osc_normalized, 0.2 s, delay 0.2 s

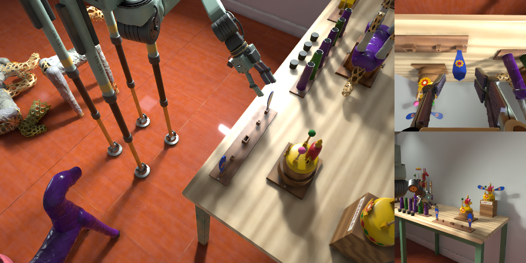R 635 161 135, 72 2 -69, -1 100 1, 62. Base. Camera 855 -517 882, -34 43 -84, 81 59 -2

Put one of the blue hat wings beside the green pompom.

[0.000, 0.001, -0.011, 0.000, 0.000, 0.000, -0.03, 0.000, 0.000, 0.000]
